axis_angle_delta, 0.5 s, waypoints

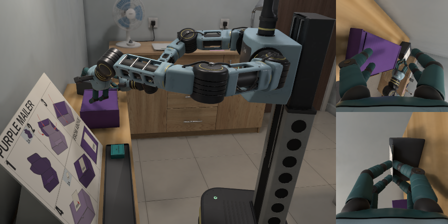R 711 -114 77, 95 -30 -9, -9 2 -100, 0, tips 19 -5 130, 19 6 131, -19 6 130, -19 -5 131. L 679 182 155, 51 -60 -62, 41 -46 79, 80, tips 19 48 131, 19 -48 131, -19 -48 131, -19 48 131. Base. Camera 335 1143 535, 6 -90 -43, -100 -8 4

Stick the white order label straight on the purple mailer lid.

right position: -0.5 0.0 5.5; rotation: -0.26 0.17 -0.95 0.1; gripper: 0.0; thumb: 0.0 0.9 -0.5; index: 0.0 -1.6 -0.9; middle: 0.0 -1.5 -0.8; ring: 0.0 1.8 -1.0
left position: 0.0 -0.1 0.0; gripper: 8.0; thumb: 0.0 0.0 0.0; index: 0.0 0.0 0.0; middle: 0.0 0.0 0.0; ring: 0.0 0.0 0.1
base: 0.0 0.0 0.0
